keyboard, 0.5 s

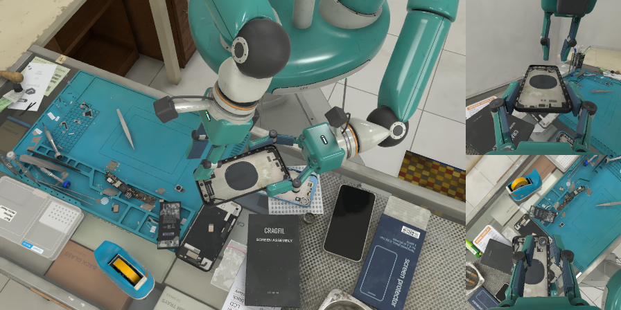R -76 609 350, -41 90 -16, -35 1 94, 30. L 24 648 357, -94 0 -33, -33 0 94, 75. Camera 802, -3 86 51, 100 4 0

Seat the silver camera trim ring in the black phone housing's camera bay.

R> a1 f9 w1 L> x9
